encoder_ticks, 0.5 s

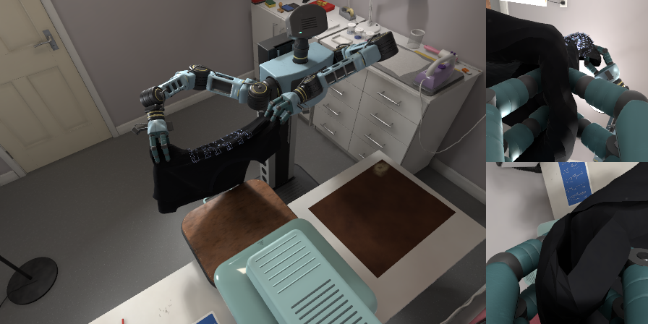R joints 77 146 -65 91 -53 62 -32, 183 -721 1202, 73 -30 -62, -57 24 -79, 1, tips 18 -5 132, 19 12 132, -19 10 132, -19 -6 132. L joints 127 0 -97 117 10 -24 -62, 232 -293 1203, 6 -98 -20, 1 -20 98, 0, tips 18 0 128, 19 -16 129, -19 -18 130, -19 0 128. Torso joints 695. Camera 995 -825 1991, -59 31 -74, 53 85 -7
2929,3712,1311,3079,1444,2755,1689,1,18,-5,132,19,12,132,-19,10,132,-19,-6,132,3492,2043,945,3383,2161,1773,1343,0,18,0,128,19,-16,129,-19,-18,130,-19,0,128,695

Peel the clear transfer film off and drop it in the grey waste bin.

2985,3715,1413,3060,1344,2867,1781,0,18,21,115,19,-25,108,-19,-27,107,-19,29,106,3609,2057,988,3378,2262,1805,1365,0,18,-15,118,19,12,114,-19,12,114,-19,-25,110,694
